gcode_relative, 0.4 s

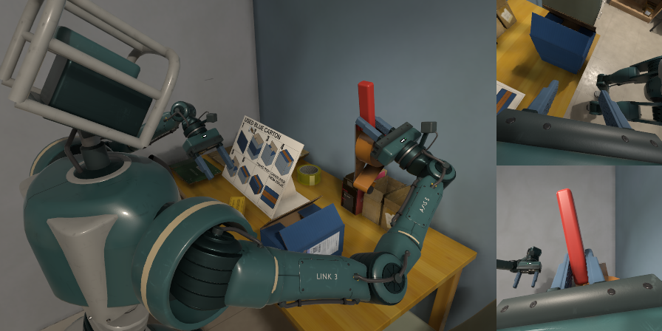R 615 -192 453, 14 89 42, 94 -25 21, 22. L 404 145 298, -2 -68 -73, -100 4 0, 69. Base. Camera -146 -521 756, 63 62 -46, 67 -73 -7

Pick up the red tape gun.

T1 G91 G1 X-0.2 Y0.5 Z0.8 A0.0 B0.0 C0.0 S0.3
M100 (base) -34.9 27.1 0.1
